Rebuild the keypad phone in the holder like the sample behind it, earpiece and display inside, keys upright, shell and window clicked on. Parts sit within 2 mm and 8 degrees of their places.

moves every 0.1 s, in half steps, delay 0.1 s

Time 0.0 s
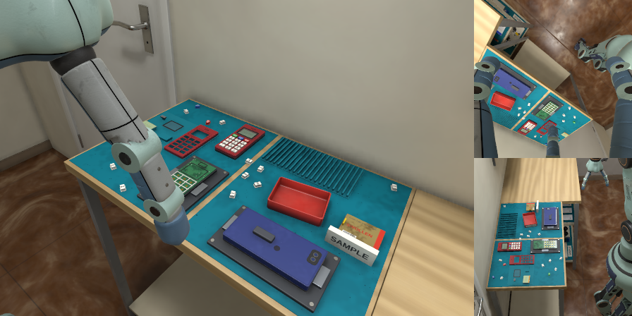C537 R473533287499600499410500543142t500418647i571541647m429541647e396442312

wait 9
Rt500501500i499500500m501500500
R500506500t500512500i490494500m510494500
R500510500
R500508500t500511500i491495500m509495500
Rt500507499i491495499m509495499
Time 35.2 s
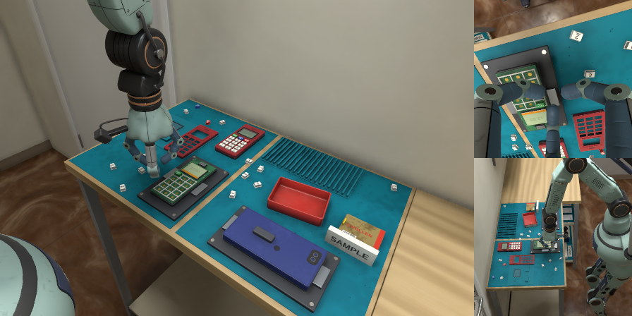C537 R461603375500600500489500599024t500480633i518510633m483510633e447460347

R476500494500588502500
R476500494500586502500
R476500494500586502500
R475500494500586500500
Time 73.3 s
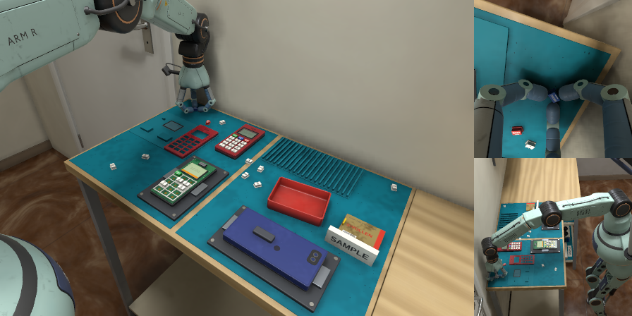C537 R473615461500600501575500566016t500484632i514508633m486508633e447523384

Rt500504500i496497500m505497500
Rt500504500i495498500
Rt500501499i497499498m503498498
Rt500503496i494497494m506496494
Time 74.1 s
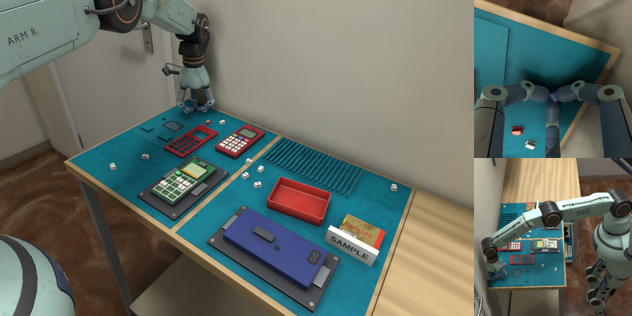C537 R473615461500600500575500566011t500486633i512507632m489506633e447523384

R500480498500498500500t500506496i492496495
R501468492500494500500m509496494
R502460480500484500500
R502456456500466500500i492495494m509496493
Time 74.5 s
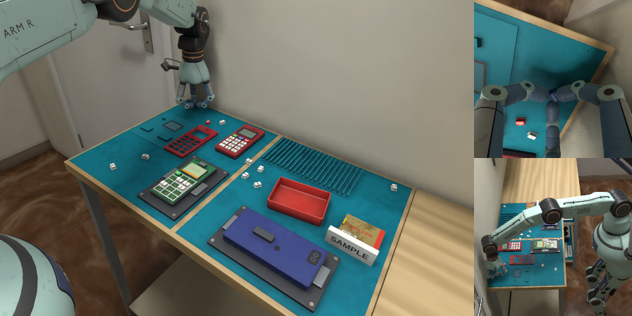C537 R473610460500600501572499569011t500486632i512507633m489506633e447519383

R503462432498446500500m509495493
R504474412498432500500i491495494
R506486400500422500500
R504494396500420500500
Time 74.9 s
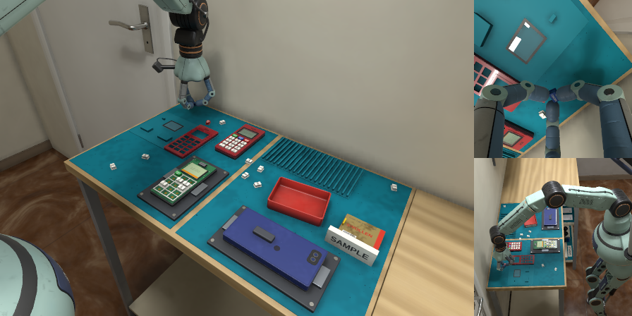C537 R474603444500600501536499593011t500486632i512506633m489506633e449497376

R504500394498418500500
R504502394498418500500
R504500396498420498500
R504500396498418498500
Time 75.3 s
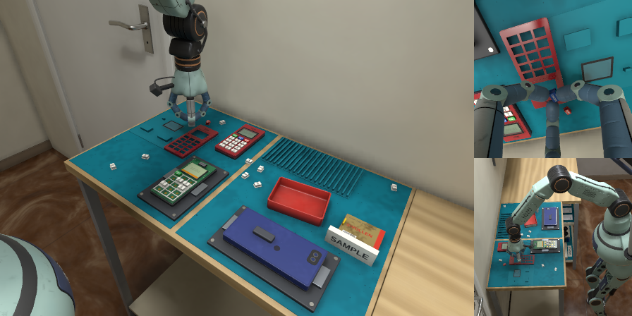C537 R475603421500600501476499597011t500486632i512506633m489506633e450480366

R504500396498418500500
R506500398498420500500
R506500396498418498500
R504500396498418498500
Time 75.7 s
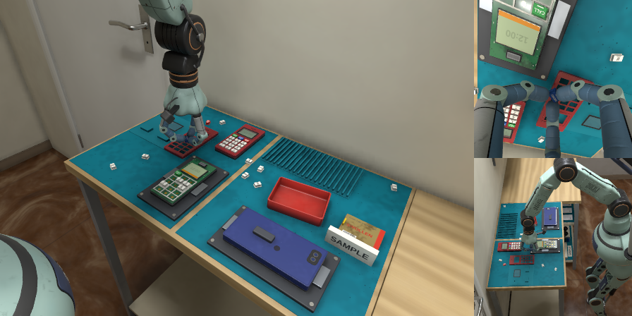C537 R476603398500600501424499565011t500486632i512506633m489506633e452470356

R503500402498422500500
R504506420498436500500
R504514440498452500500
R503516468498472500500
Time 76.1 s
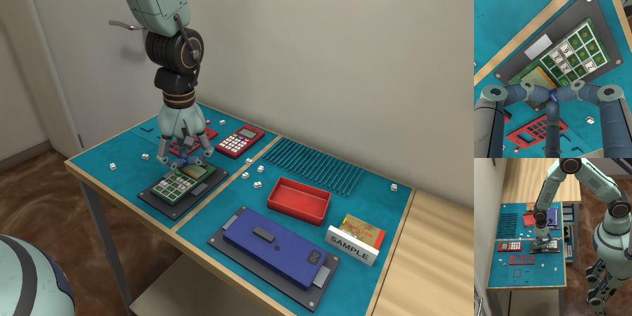C537 R476604379500600501402500518011t500486632i512506633m489506633e454464348

R501516486498488500500
R498510496
R500504500
hold
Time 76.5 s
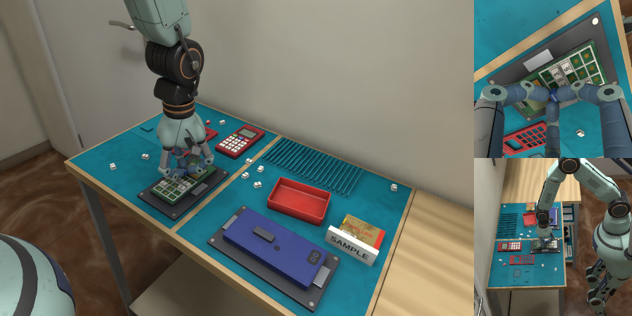C537 R476607376500600500400500509011t500486632i512506633m489506633e456465348

hold
R500504500
R500508498
R500508498
R502506498
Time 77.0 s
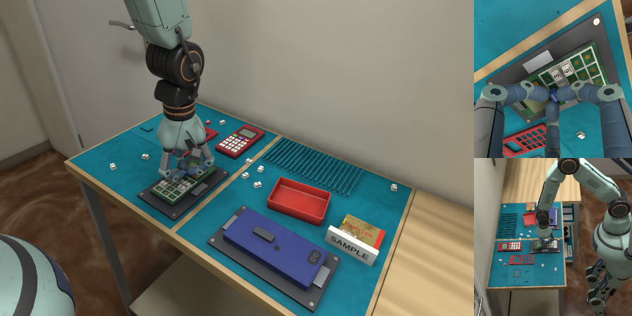C537 R476608375500600499400500509011t500486632i512506633m489506633e456465348

R502504500
R500502500t500505497i494496496m508496495
R500502500t500502499i498499499m503499498
Rt500499500i501501500m499501500
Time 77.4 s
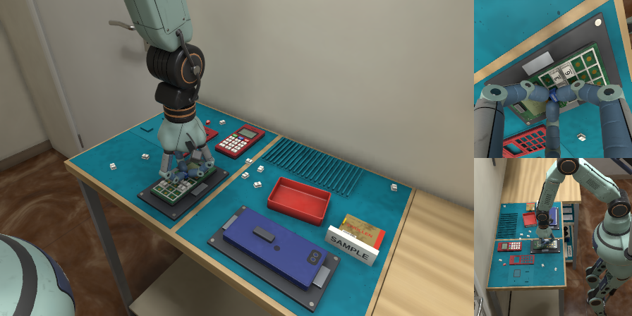C537 R477609375500600500400500509011t500486632i512506633m489506633e457466349

R500500500t500497500i503502500m497502500
Rt500496500
Rt500498500
Rt500499500m498501500
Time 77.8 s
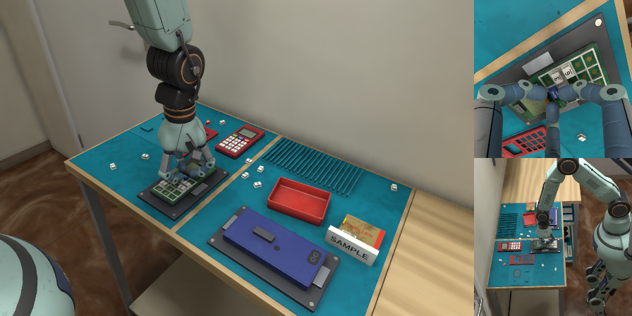C537 R477609375500600500400500509017t500483633i515508633m486508633e457466349

hold
Rt500498500i502502500m497502500
R500496500
R500490500t500498500
hold
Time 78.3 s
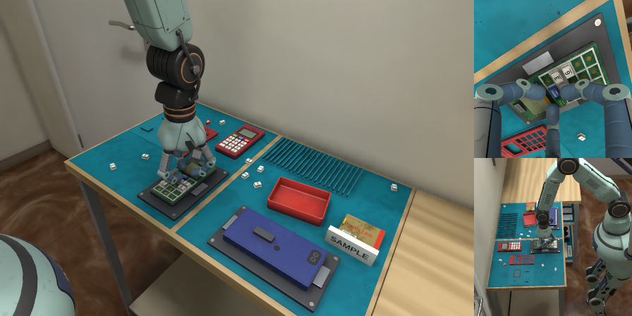C537 R477608375500600500400500509022t500481633i517510633m483509633e457466349

hold
hold
hold
R500492500
R500484502500502500500
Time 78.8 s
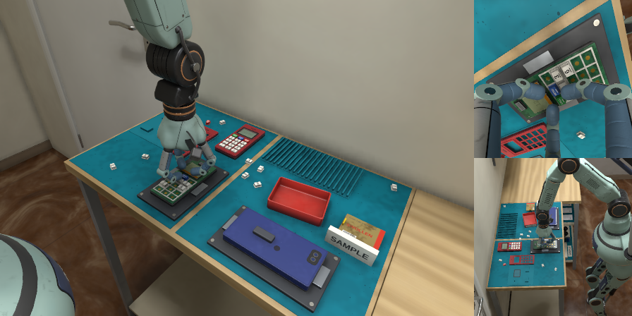C537 R477607375500600500400500509024t500480632i517510633m483510633e456465348

R503480510500510500500
R507480527500522500500
R515488556500544500500
R520496582500564500500
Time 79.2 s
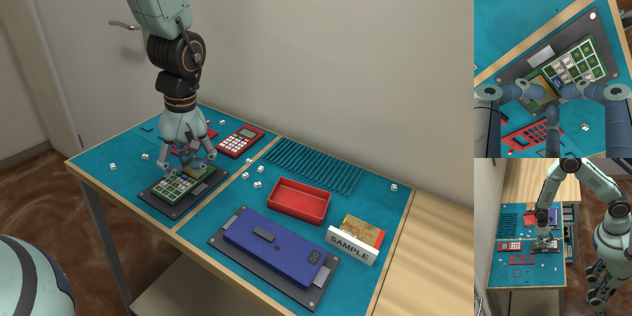C537 R477603378500600500401500517024t500480632i517510633m483510633e455464347

R526500601500580500500
R530502611500588500500
R531502614502592500500
R531502615502594500500
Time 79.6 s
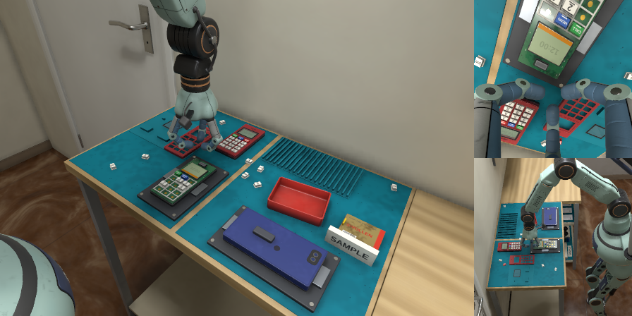C537 R483603399500600499426501568024t500480632i517510633m483510633e456471355

R531500614502594500500
R531502615502594500500
R530506611502590500500
R528512603502584500500
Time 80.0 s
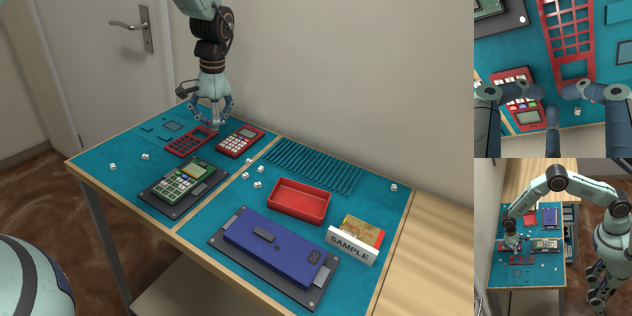C537 R490603424500600499488501599024t500480633i517510633m483510633e458486366

R520522580502564500500
R515532554502544500500
R509532529502524498500
R503524510
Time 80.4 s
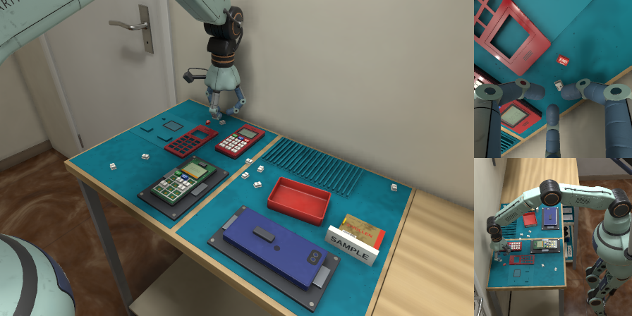C537 R495607442499600499537501593024t500480633i517510633m483510633e460505374

R500512502
hold
hold
hold
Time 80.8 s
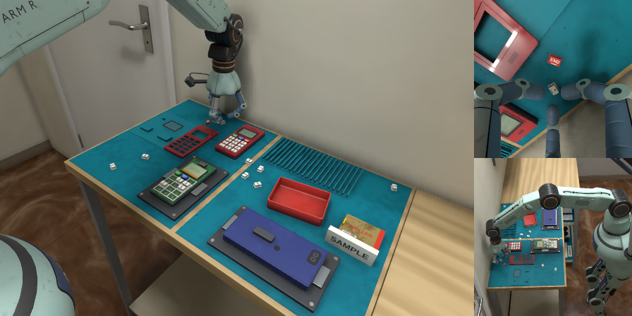C537 R495611443500600500540500592024t500480633i517510633m483510633e460508375

R502508498
R502516498
R502518500
R502514502
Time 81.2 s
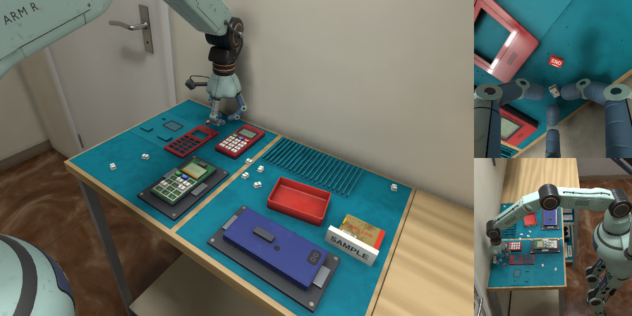C537 R495613443500600500540500592024t500480633i517510633m483510633e460509375

R502510500
R500508500t500506500i496497500m505497499
hold
Ri496497500
